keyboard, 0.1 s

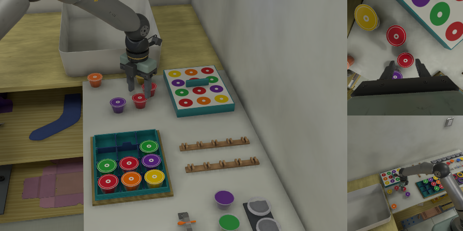R -103 783 1169, 0 100 0, 81 0 -58, 56. Camera 843, 1 60 80, 100 -1 0

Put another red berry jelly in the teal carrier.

> f5
